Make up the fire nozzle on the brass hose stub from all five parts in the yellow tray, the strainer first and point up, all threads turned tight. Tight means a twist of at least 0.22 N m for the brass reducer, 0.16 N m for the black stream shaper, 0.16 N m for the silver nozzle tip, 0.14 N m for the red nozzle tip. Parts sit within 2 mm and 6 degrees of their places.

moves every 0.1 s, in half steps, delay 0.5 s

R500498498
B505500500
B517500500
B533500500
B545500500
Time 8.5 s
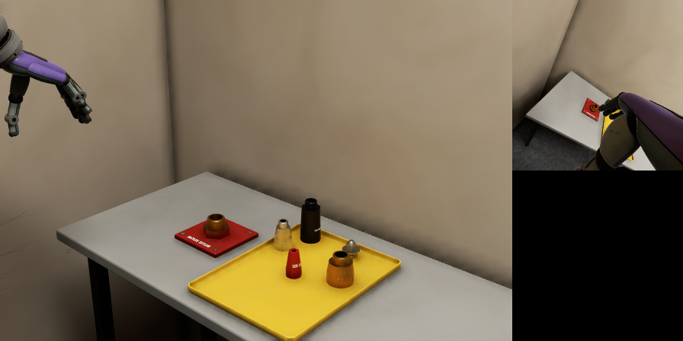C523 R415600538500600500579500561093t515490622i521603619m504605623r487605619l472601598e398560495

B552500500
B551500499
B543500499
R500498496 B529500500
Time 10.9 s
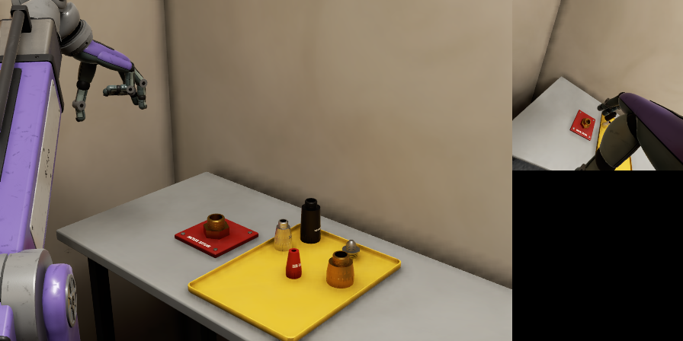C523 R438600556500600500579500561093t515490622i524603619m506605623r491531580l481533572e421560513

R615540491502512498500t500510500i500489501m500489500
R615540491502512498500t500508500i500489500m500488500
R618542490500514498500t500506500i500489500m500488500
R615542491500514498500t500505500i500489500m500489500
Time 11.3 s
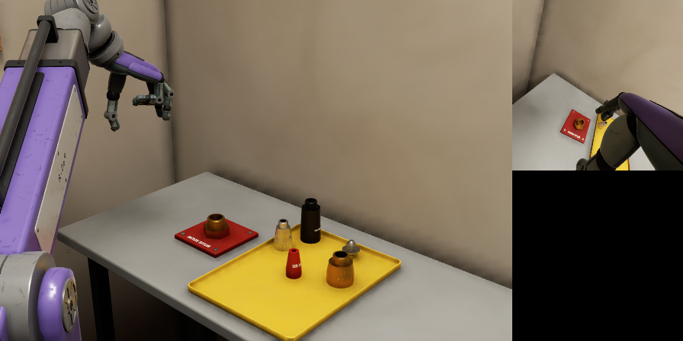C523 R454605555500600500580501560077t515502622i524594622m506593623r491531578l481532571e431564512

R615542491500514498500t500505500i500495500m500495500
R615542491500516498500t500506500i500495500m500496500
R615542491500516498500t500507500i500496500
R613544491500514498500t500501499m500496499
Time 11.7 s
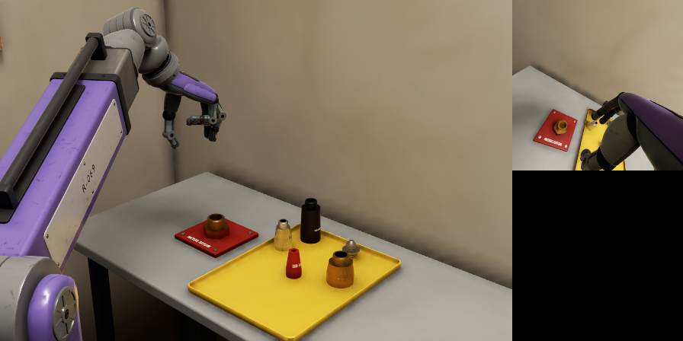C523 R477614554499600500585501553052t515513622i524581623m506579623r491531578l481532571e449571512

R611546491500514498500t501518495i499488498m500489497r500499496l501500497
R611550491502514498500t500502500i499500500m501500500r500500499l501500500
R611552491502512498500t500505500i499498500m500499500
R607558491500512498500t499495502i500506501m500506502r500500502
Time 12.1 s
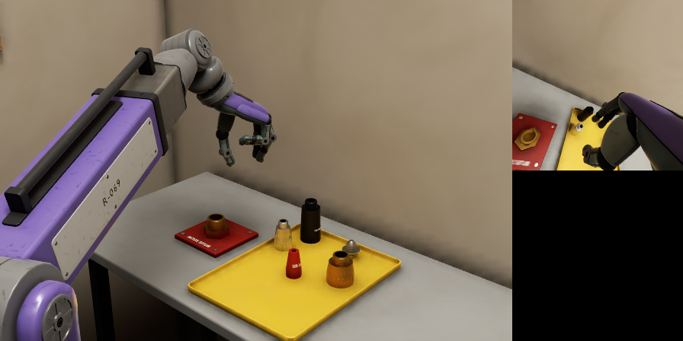C523 R500623553499600500590501544037t515520622i524573623m506571623r491531578l481532571e467578514

R601564492500510498500m500503501r500500501
R593570493500508498500
R571568495
R547564497t500499500
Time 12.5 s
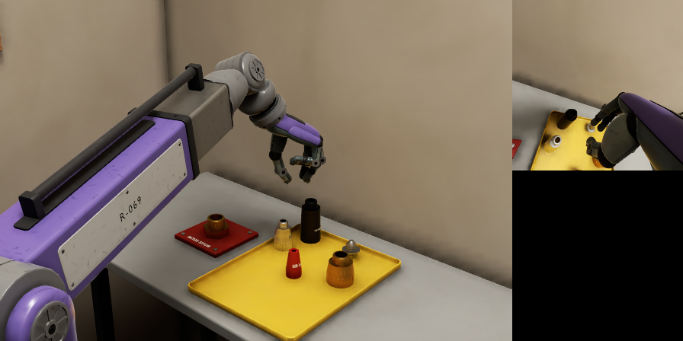C523 R523633551499600500593501536021t516529621i523566622m506566622r491531577l482532569e485586516

R522542496
R506518497
hold
hold
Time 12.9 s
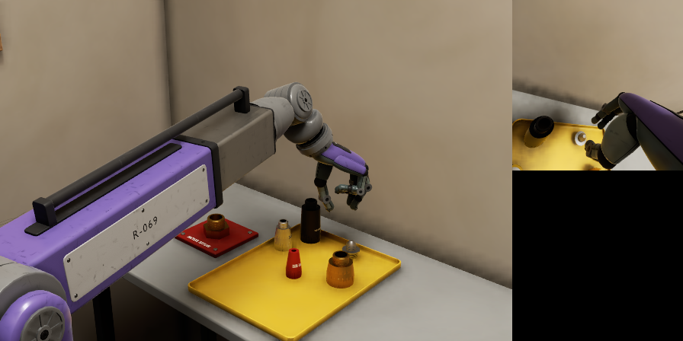C523 R540645550499600500595501530029t515526622i523570623m506569623r491531578l482532570e502596517

hold
hold
R500498498
R500496496
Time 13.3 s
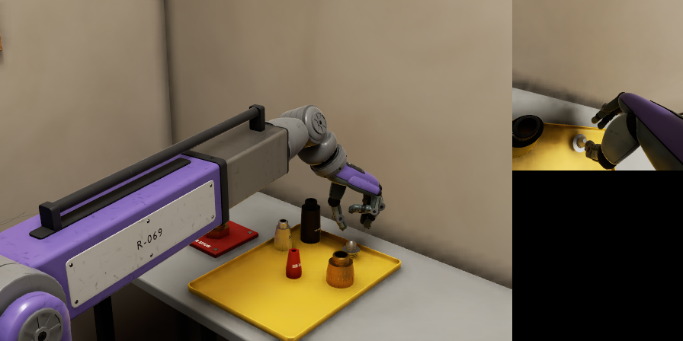C523 R547654550500600500595500530030t515525622i523570623m506570623r491531578l482532570e507604518

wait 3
R494508495
R491518493
R493530493
R496536496
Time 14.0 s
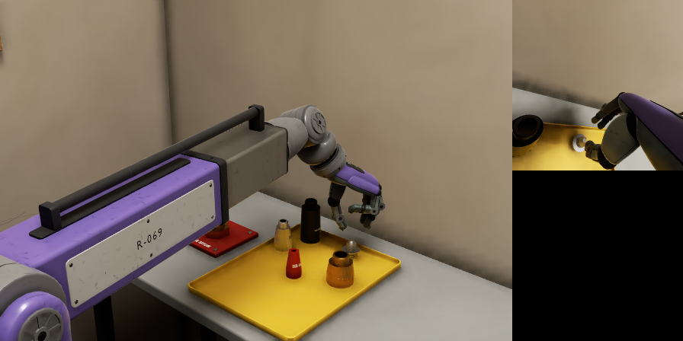C523 R547654550500600500595500530030t515525622i523570623m506570623r491531578l482532570e507604517

R498538498
R498532498
R500520498
R500506498
hold
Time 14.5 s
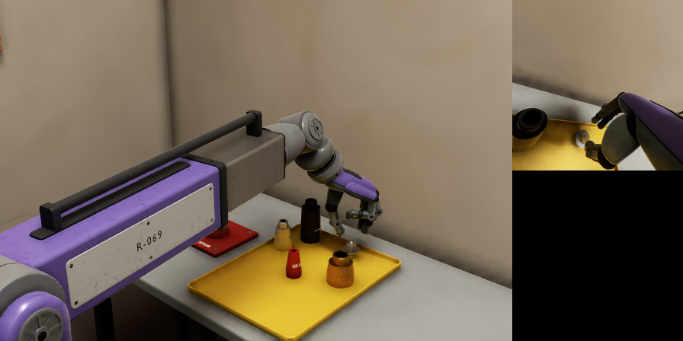C523 R546657549500600500595500530030t515525622i523570623m506570623r491531578l482532570e506607517

hold
Rt500503500i500496500m500496500
Rt500505500i500494500m500494500
Ri500494500
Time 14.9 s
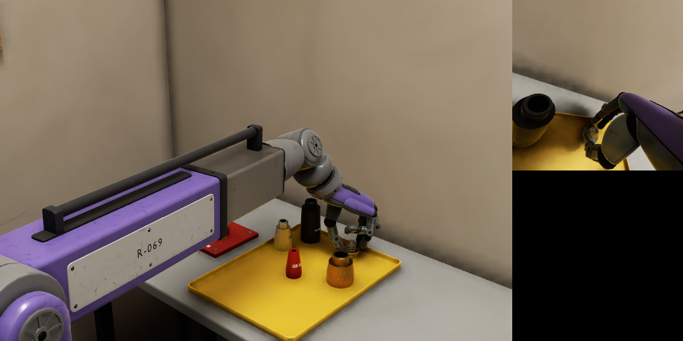C523 R545664549500600500595500530030t515525622i523570623m506570623r491531578l482532570e506613517

Rt500504500i500493499m500494499
Rt500504500i500494499m500494500
Rt500504500i500495499m500495500
Rt500501500m500495500
Rt500502499i500502500m500499499
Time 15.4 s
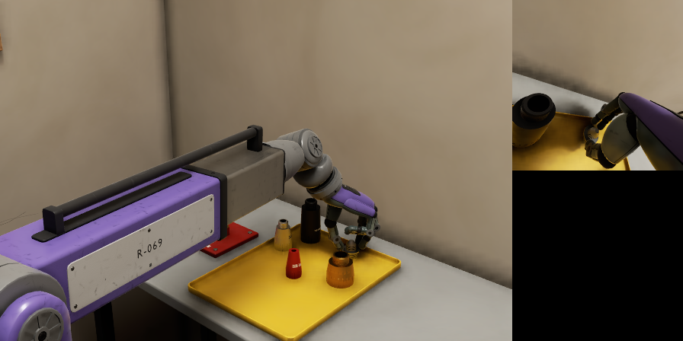C523 R545664549500600500595500530024t515527622i523567623m506567623r491531578l482532570e506613517

Rt501507498i499500500m500497498r500500498l501500499
Rt501512496i499498499m500496497r500499496l502499496
R500484498t500507498i500499500m500496498
R498460498i500498499m499495498r500499496l502499496
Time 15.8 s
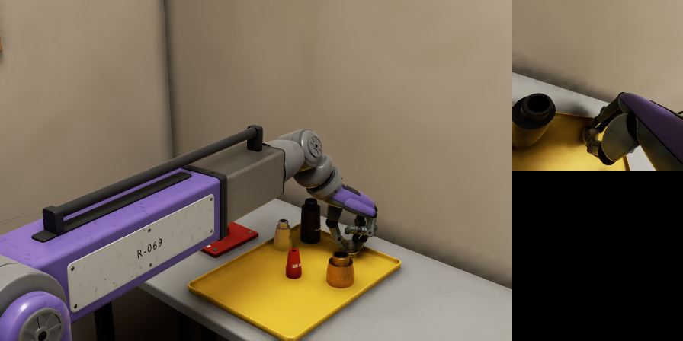C523 R545664549500600500595500530014t515531622i524561622m506560623r491531578l482532570e506613517

R482436498t500506498i500497499r500499496l502499496
R454420499r500499496l501499496
R425420503r500499496l501499496
R403432506t500508498i499497500m500495498r500499496
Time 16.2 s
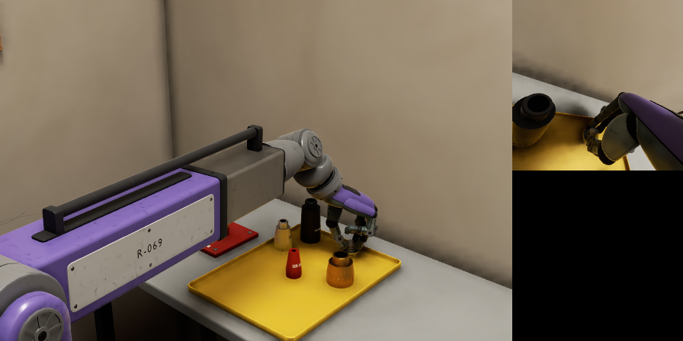C523 R545664549500600500595500530013t516533622i523561622m507560623r491531577l482532569e506613517

R390450513t500509497i499496500m500494498r500499496l501500498
R384466519500502502500t500510497r500499496l501501498
R383474527i500495499m500493498r500499496
R384482537t500511497r500499496l500501499
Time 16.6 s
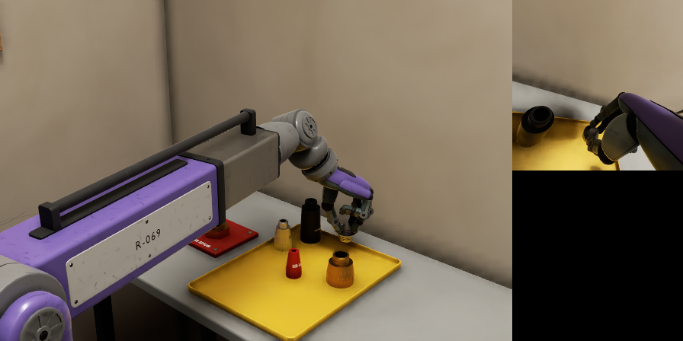C523 R541654550500600500595500530012t516533621i523561622m506560623r492530573l484530564e502604516

R385488547m500493497r500500496l500501499
R390496553
R398510558
R408526559
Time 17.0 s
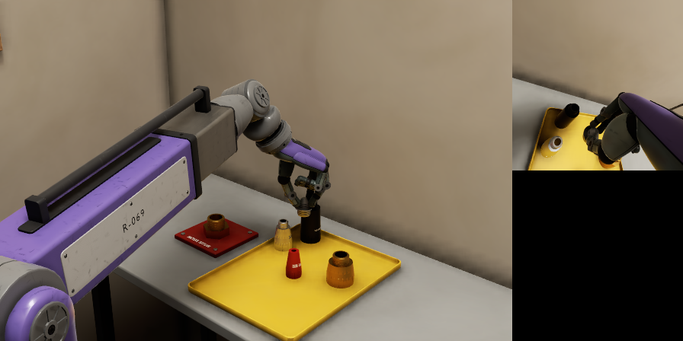C523 R521643552500600500596499529012t516533622i523561622m506560623r492529569l484530560e484595517

R429540547
R457548528
R481540510
R494520501
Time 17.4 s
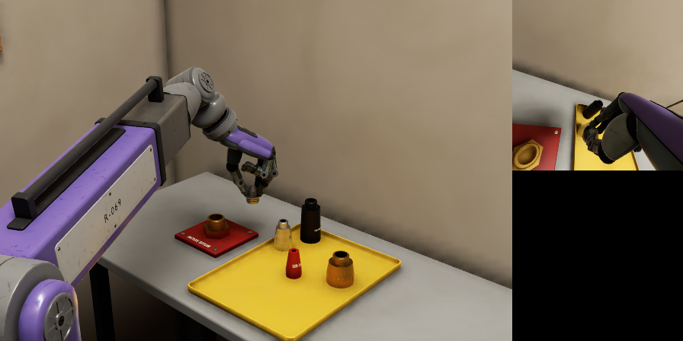C523 R497640561500600500596500529011t515533622i524560622m506559623r492528566l483531558e465593525

hold
hold
R502498498
hold
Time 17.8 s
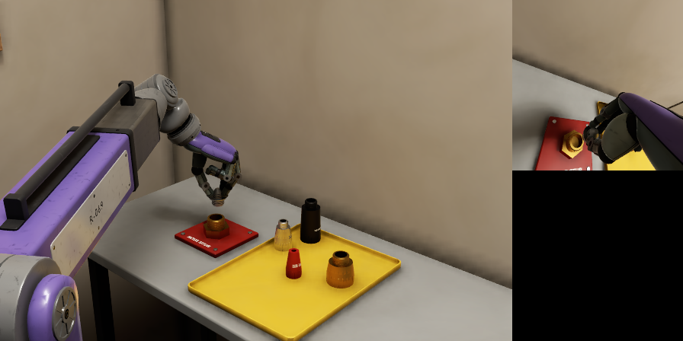C523 R482648570500600500596500529011t515533622i524560622m506559623r492528566l483531557e453599534

R500500498e500502504
Re498500502
Re498498502
Re498496502
Re498496502
Re500494504
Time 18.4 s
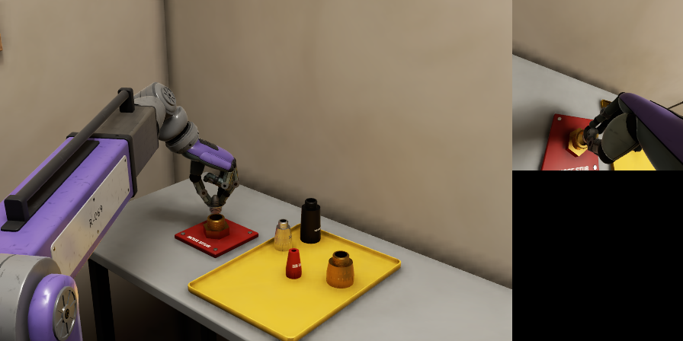C523 R482650571500600500596500529011t515533622i524560622m506559623r492528566l483531557e452601534

Re498494502
Re500494502
Re498494504
R500500498500502500500t499512496i499496499r500500497l500500499e500496502
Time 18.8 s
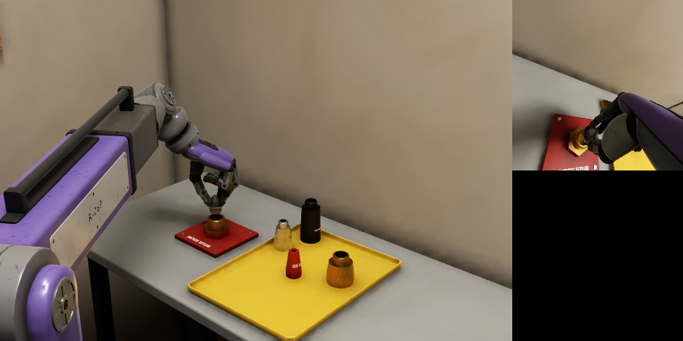C523 R482651571500600500596500529011t515533622i524560622m506559623r492528566l483531557e452601534

Re500494504
R500498498e500494502
Rt500510497i499497499m500494498r500501498e500492500
Rt500508497i499498499m500495498l501500501e500492500
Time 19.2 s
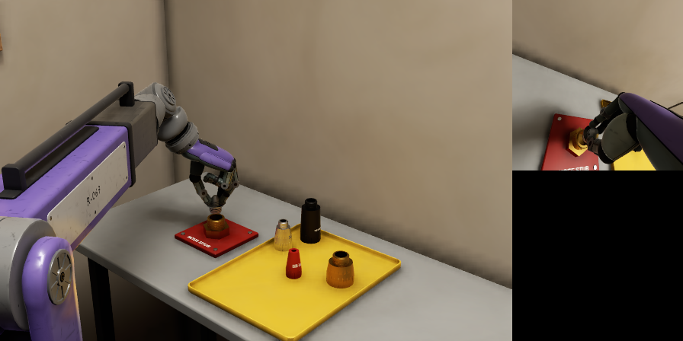C523 R482651571500600500596500529011t515533622i524560622m506559623r492528566l483531557e452599534

Re500492502
Rr499500500l501500502e500492502
hold
R500496498e500496500
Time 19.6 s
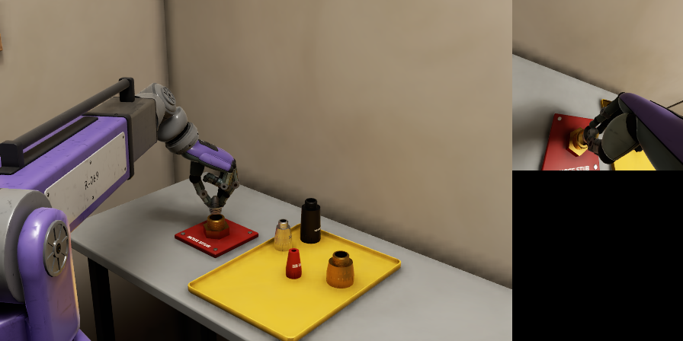C523 R482651571500600500596500528011t515533622i524560622m506560623r492528564l483531556e452598535

hold
Re500496500
hold
hold
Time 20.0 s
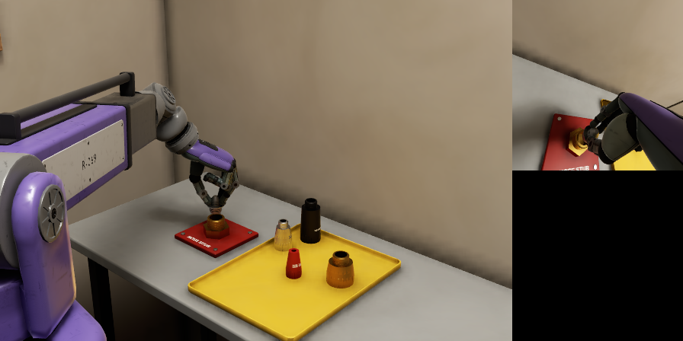C523 R482651571500600500596500528012t515533622i523561622m506560623r492529564l483531556e452597535

hold
hold
R500498498
R500502498
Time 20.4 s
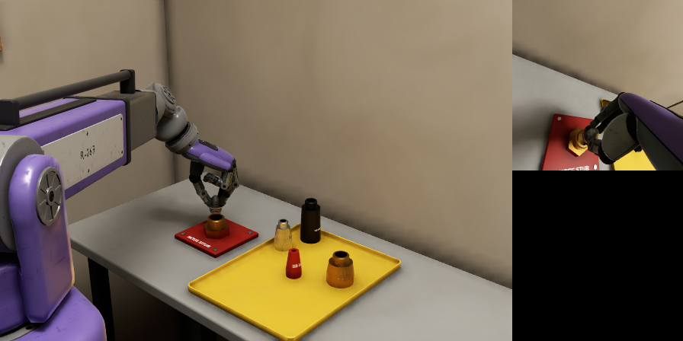C523 R482651571500600500596500528012t515533622i523561622m506560623r492529565l483531557e452596535

R500506498
R500510498
R502510498
R502510498
R500510498
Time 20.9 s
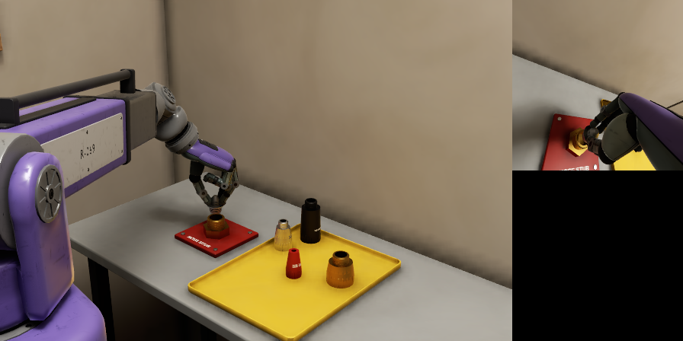C523 R482651571500600500596500528012t515533622i523561622m506560623r492529565l483531557e452596535

R500508498
R500508498
R500506498
R500508498
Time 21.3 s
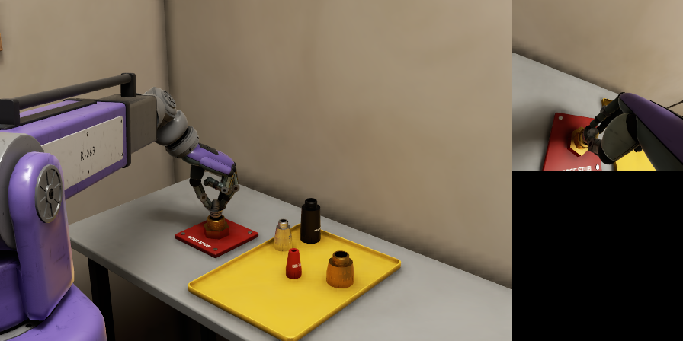C523 R482653571500600500596500528012t515533622i523561622m506560623r492529565l483531557e452598535

R500508498
R500508498
R500506498
hold
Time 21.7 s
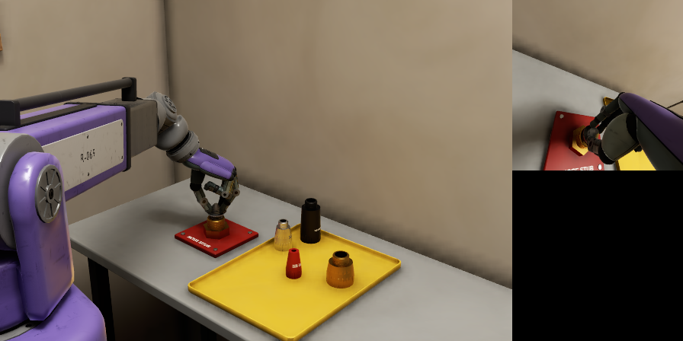C523 R482655571500600500596500528012t515533622i523561622m506560623r492529565l483531557e452600535

hold
R500500498500498500500t500506499i500498500m500496499l500500501
Rt500502500i500499500m500499500r500500499l500500501
R500500498500498500500t500499500i500501500m500501500r501500500l501500500
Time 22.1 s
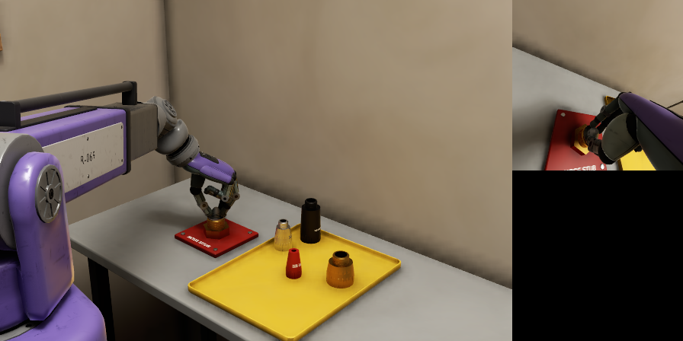C523 R482657571500600500596500528012t515533622i523561622m506560623r492529565l483531557e452601535

R500500498500496500500r501500500l501500500
Rt500499500i500501500m500501500r499500500
R500496498500496500500t500499500i500501500m500502500r499500500
R500474498500492500500t500497500i500504500m500504500
R507448493502484500500t500493500i500508501m500510500r500500503l500501504
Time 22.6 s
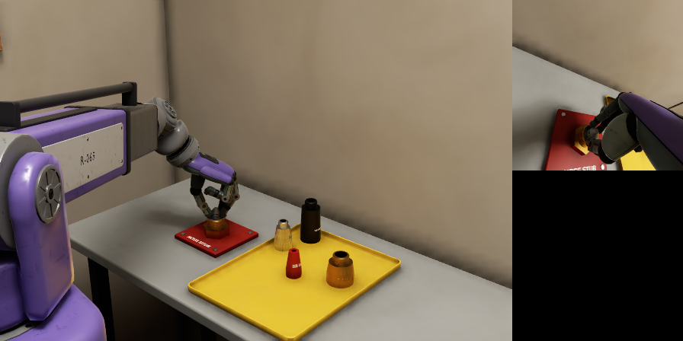C523 R482657571500600500596500529013t515532622i524561622m506560623r492529565l483531557e452602535

R529426475502468500500t500491500i500513501m500512500r500500505l500500505
R553420455500450500500t500489500i500514501m500513500r500502509l499501510
R577432437500438500500t500489500i500514500m500512500l500501506
R592454427500430500500t500489500i500512500m500510500r500501504l500500503
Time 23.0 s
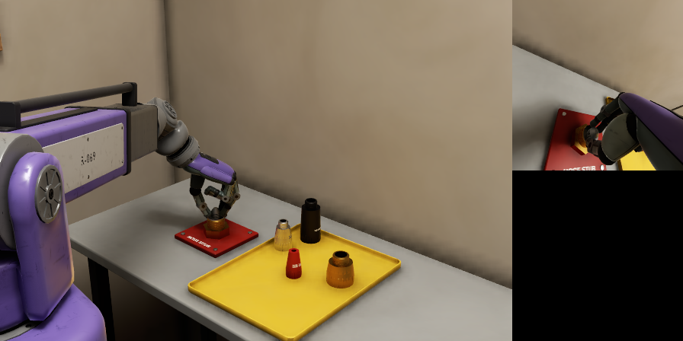C523 R482657571500600500595500532016t515531622i523562622m506562623r492529565l483531557e452602535

R598474423500428500500i500507500r499501503l500501502
R600486422500426500500i500502500r499501503l500501505
R600492422502424500500i500498500
R600498422502424500500
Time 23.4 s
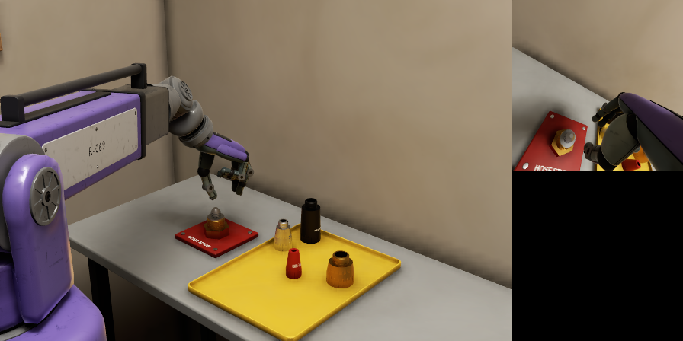C523 R489643565500600500583500555040t515521622i523576623m506575623r492529572l482531564e459591525

R600506420500424500500
R598516421500428500500
R591530429500434500500
R581546436500442500500
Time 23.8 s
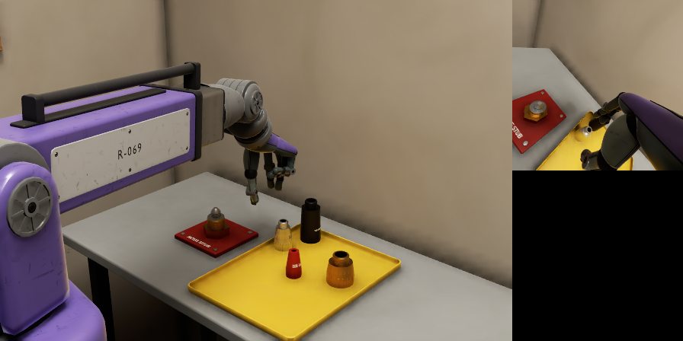C523 R508638550500600499546501589057t515512622i523585623m506583623r491531577l482532568e483585505

R555554455500456502500
R531552475498470500500
R509532489498484500500
R503512494
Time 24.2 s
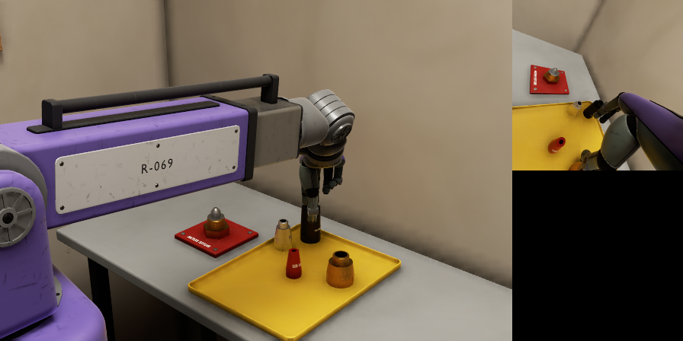C523 R528640535500600500497500600057t515512622i523583623m506583623r491531578l482532569e511587491

R498500498
hold
hold
hold
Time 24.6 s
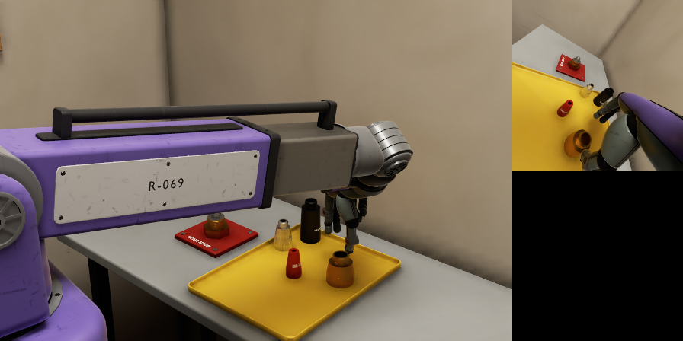C523 R538651528500600501469500595057t515512622i523583623m506583623r491531578l482532569e530595487

R500514498
R500532498
R500546498
R500546498
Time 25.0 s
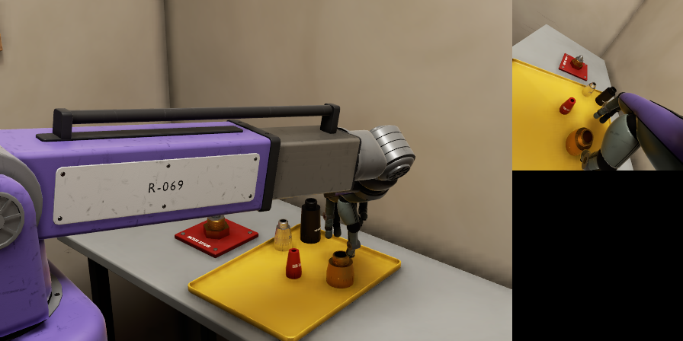C523 R538651527500600500468500595057t515512622i523583623m506583623r491531578l482532569e531597487

R500546498
R500540498
R500524498
R498508498
hold
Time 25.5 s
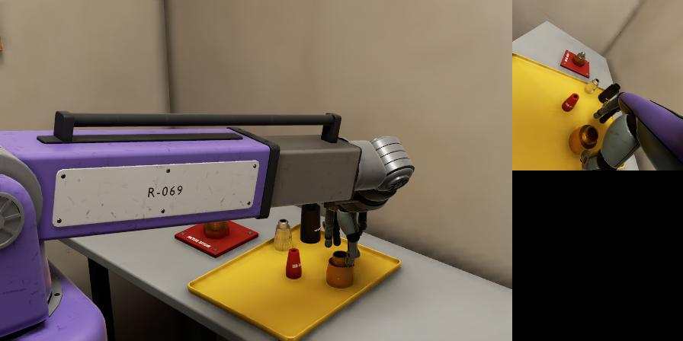C523 R538657527500600500468500595057t515512622i523583623m506583623r491531578l482532569e532602487

hold
hold
Rt500504500m500496500
Rt500505500i500499500m500495500
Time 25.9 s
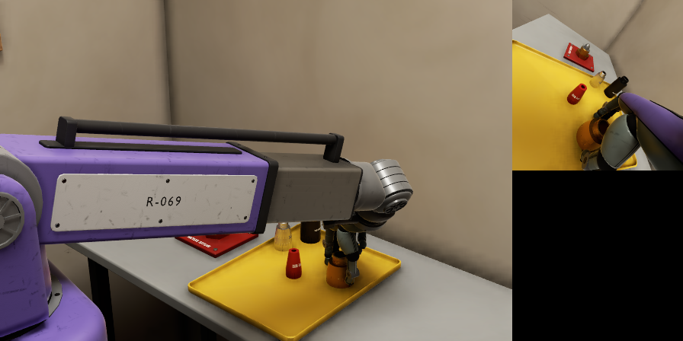C523 R539665528500600500468500595057t515512622i523583623m506583623r491531578l482532569e532609487

R500498498t500505500m500494500
Rm500494500
Ri500499500m500494500
Rt500501500m500494500
Rt500502500m500499500
Rt500498500
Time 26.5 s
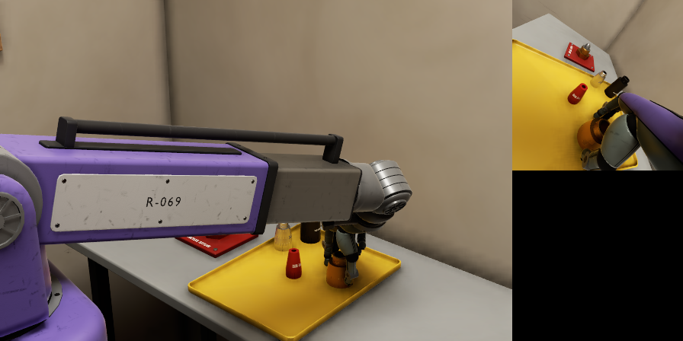C523 R538665527500600500468500595053t515514622i523583623m506581623r491531578l482532569e532609487

Rm500500499
hold
Rt500504499i500502500m500496499
Rt501512498i500499500m500492498r500499496l501499499
Rt501519496i500495500m500489497l501499496
Ri499493500m500489497
R500484498500496500500r500499496l502499496
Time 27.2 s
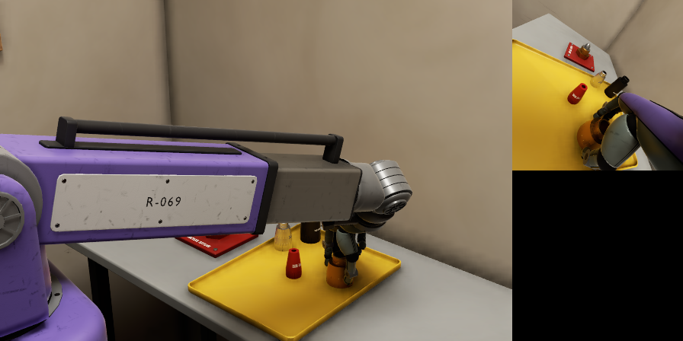C523 R538665528500600500468500595049t515515622i523582623m506576623r491531578l482532569e532609487

R500460498500486500500t501516497i500497500m499487497r500499496l502500496
R494430503500470500500t501519496i500494499m499483496r500499496
R481402512500456500500r500499496l501499496
R463394527500444500500t500519495i500494499m500482496r500499496l500499496
R444402543500434500500
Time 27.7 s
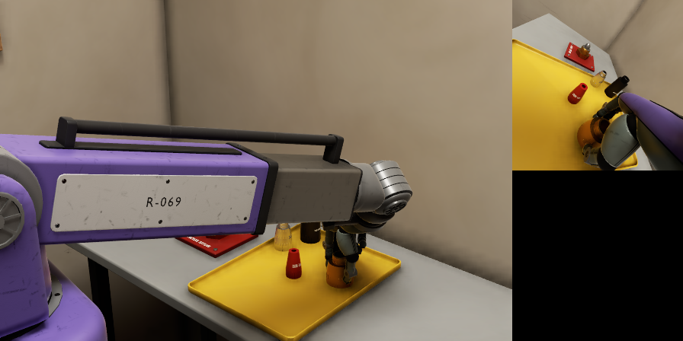C523 R538665527500600500468500595042t516519622i523577623m507575623r491531575l483531566e532609487

R426424555500428502500t499520495m500483495r500499496
R417446562500426502500r500500496l500501499
R413464568500426502500
R411476570500426502500i499497500r500500496l500501499
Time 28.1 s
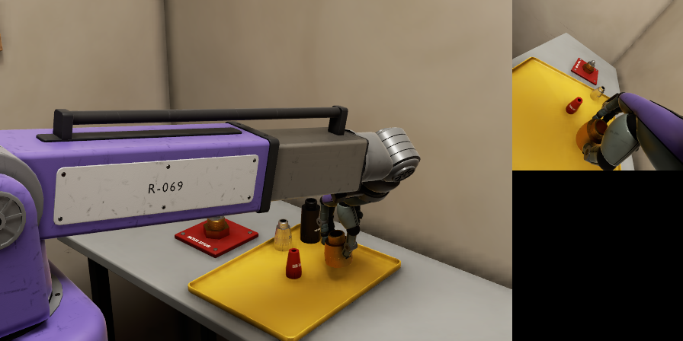C523 R536651529500600500447500585038t516521622i523574623m506574624r491529571l484530561e534599491

R409486569500426502500
R407492569500426502500
R407500571500426502500
R404506573500428502500
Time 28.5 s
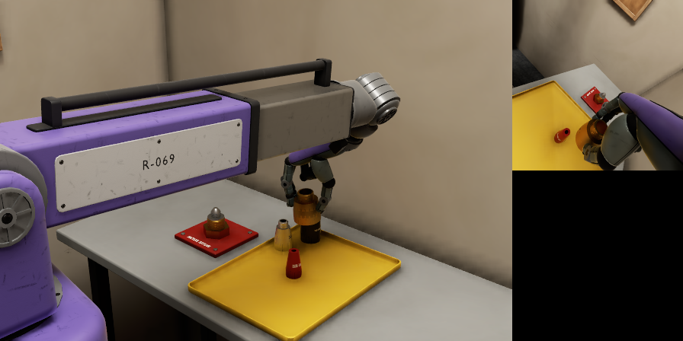C523 R521637540501600500413501550038t516520622i524574623m506574624r492529567l483530558e531586508

R407518569500432500500
R415534562502440500500
R435544548502452502500
R461548528500466502500
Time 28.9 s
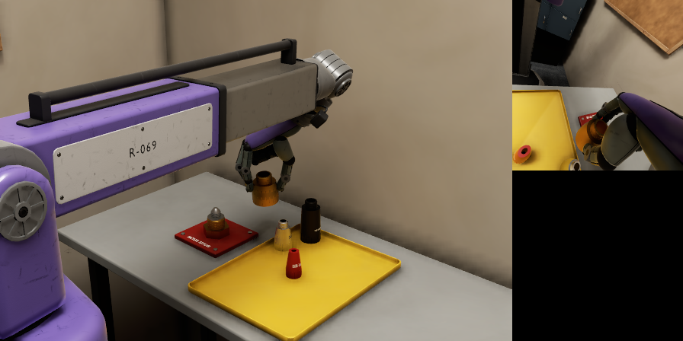C523 R503636554500600500400500501038t516520622i523574623m506574624r492528565l483531556e519583534

R483538510500480500500
R494518501
R498500498502498500500
hold
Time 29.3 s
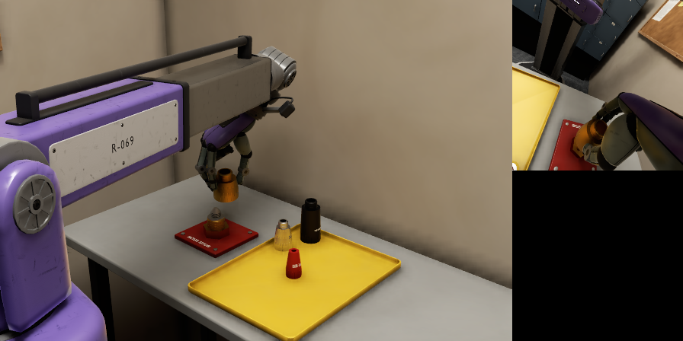C523 R485641568500600500410500456038t515520622i523574623m506574624r492528565l483531556e500587558

R500496498500500500500
hold
R498500496
R498504496
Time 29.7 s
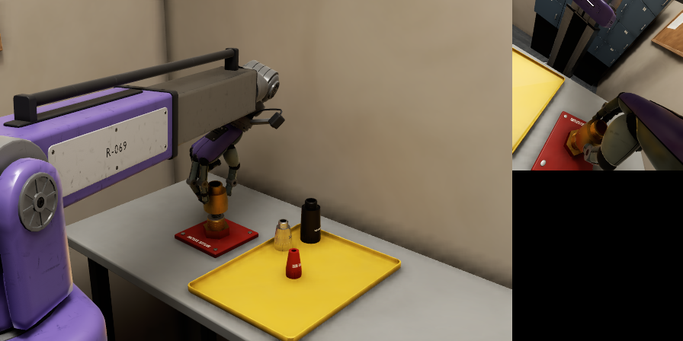C523 R482648571500600500416500445038t515520622i523574623m506574624r492528565l483531556e494595566

R500508496
R500508496
R500508496
R498506496
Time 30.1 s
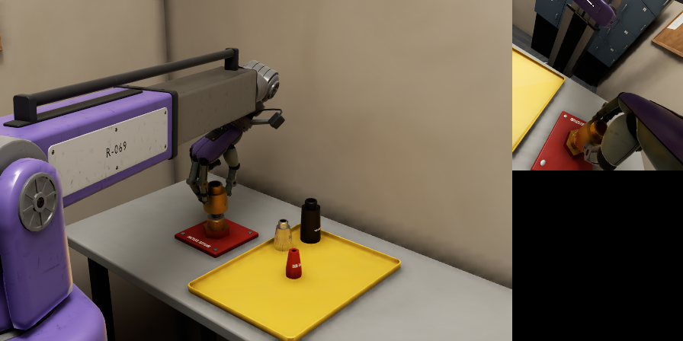C523 R482648571500600500417500445038t515520622i523574623m506574624r492528565l483531556e494595566

R500506496
R500508496
R500508498
R498508498m499482494r500501497
